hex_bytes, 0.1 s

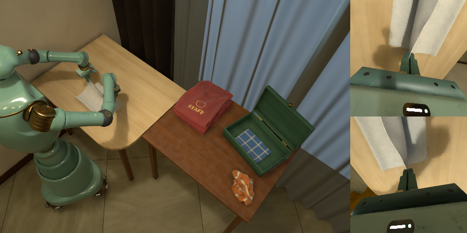R -381 1510 1081, -3 100 -3, 65 4 76, 2. L -574 1511 1256, -2 100 -3, -66 -4 -75, 2. Base. Camera 1615, 1 84 54, 100 -2 0

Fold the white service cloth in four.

8008638948147F77FFFFF7FE79D88E7E37FD804FFF800800800
